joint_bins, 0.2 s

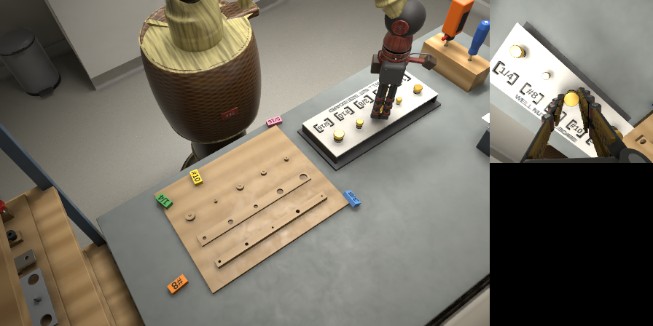R joints -36 20 33 89 0 38 165, 494 336 76, 0 0 -100, 77 -63 0, 32. Torso joints 261. Base. Camera 1026 -256 891, -55 19 -81, 45 89 -9

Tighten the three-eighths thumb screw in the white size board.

128 128 128 128 128 127 128 89 128 128 128 128
